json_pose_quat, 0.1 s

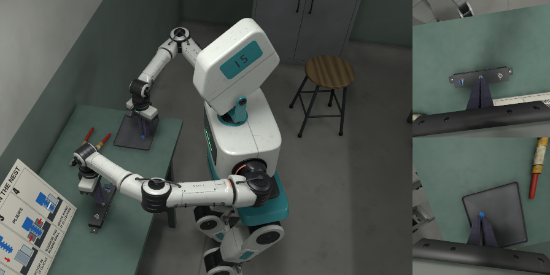R 358 -310 18, 0 0 -100, 71 -71 0, 7. L 559 19 53, 0 1 -100, 38 93 0, 2. Base. Camera 372 963 1403, -14 -65 -75, -98 20 2
{"right": {"position": [0.358, -0.310, 0.018], "rotation": [0.000, 0.924, 0.383, -0.001], "gripper": 0.007}, "left": {"position": [0.559, 0.019, 0.053], "rotation": [0.003, -0.192, -0.981, -0.002], "gripper": 0.002}, "base": [0.000, 0.000, 0.000]}

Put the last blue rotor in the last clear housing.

{"right": {"gripper": 0.000}, "left": {"position": [0.559, 0.019, 0.047], "gripper": 0.000}}
